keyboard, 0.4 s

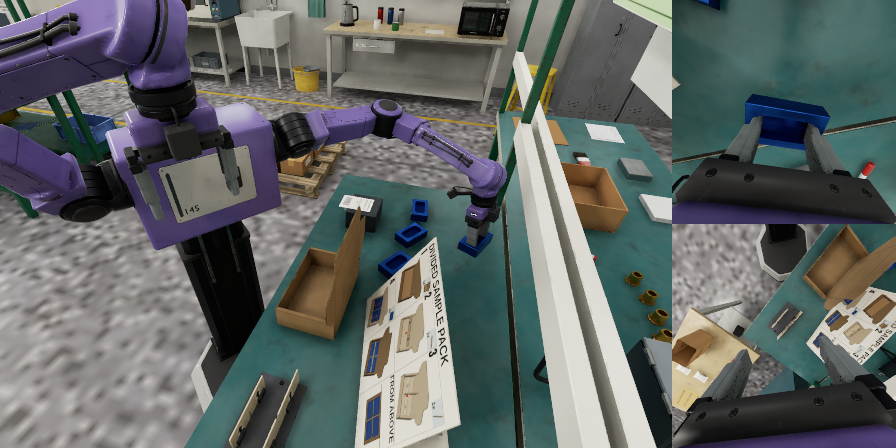R -197 277 404, 0 100 0, 84 0 55, 94. L 422 701 791, 9 99 -9, 70 0 72, 59. Base. Camera 820, 0 63 77, 100 0 0

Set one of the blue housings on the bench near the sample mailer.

L> z10
